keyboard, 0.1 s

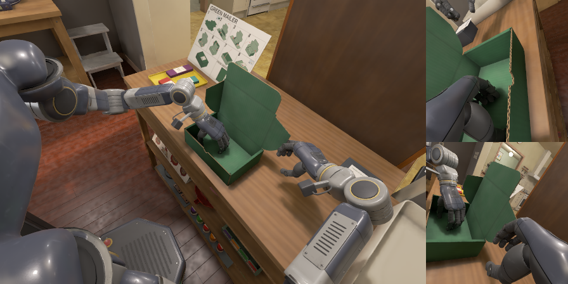R 241 481 326, -25 91 34, -7 -37 93, 35, tips 16 23 124, 21 73 125, 4 74 125, -13 73 122, -28 75 109. L 37 607 468, 1 100 0, -93 1 36, 60, tips 15 -9 125, 21 -84 126, 4 -84 125, -12 -85 121, -27 -87 109. Base. Camera 1485, 6 77 63, 100 -7 0

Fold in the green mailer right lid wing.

R> d8 w13 e1 x3 thumb -2 -8 2 index 0 3 0
